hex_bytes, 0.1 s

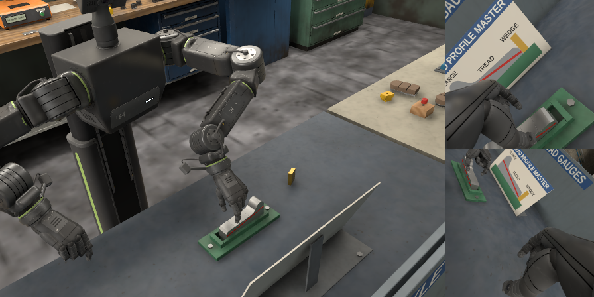R -344 656 567, 0 100 1, 94 0 -35, 27, tips 13 12 105, 12 67 106, 5 37 62, -8 34 55, -18 33 50. L -16 725 738, 1 100 0, -61 1 79, 26, tips 12 -12 105, 12 -66 105, 5 -37 57, -8 -35 50, -18 -33 45. Base. Camera 806, -3 57 82, 100 5 0

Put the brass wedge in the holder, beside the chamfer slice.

800800800800800800A828008008008008008008008008008008008008008008006F38547C78007FD925A9E8008008008008008008007FF811800812816805812831800800800
